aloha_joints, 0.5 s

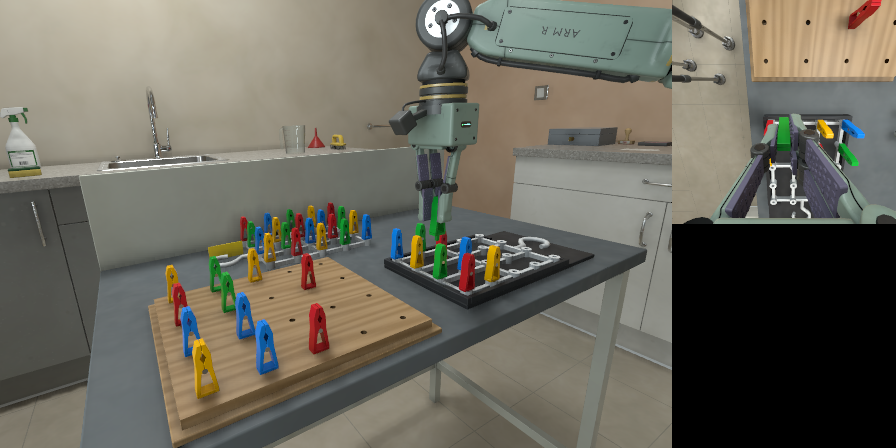R joints 57 107 -69 110 -66 103 -54, 644 15 152, 0 0 -100, 92 39 0, 12. Torso joints 546. Camera 146 228 281, 96 -11 -27, -13 -99 -4
[0.997, 1.873, -1.200, 1.925, -1.149, 1.790, -0.935, 0.10, 0.546]

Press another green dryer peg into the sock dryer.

[1.192, 1.869, -1.265, 1.814, -1.203, 1.780, -1.260, 0.06, 0.545]
